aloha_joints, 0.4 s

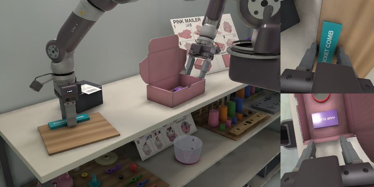R joints 1 45 21 97 58 32 -148, 441 -96 68, -1 45 -89, 100 4 0, 60. L joints 29 71 9 56 0 44 -131, 521 449 25, 1 1 -100, -98 20 -1, 50. Torso joints 799. Base. Camera -221 797 404, 70 -62 -36, -67 -74 -3
[0.512, 1.235, 0.155, 0.981, -0.004, 0.760, -2.280, 0.53, 0.021, 0.786, 0.369, 1.695, 1.013, 0.555, -2.575, 0.64, 0.799, 0.000, 0.000, 0.000]

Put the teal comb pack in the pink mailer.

[0.510, 1.239, 0.157, 0.979, -0.010, 0.752, -2.274, 0.46, 0.013, 0.795, 0.376, 1.689, 1.025, 0.536, -2.581, 0.64, 0.799, 0.000, 0.000, 0.000]
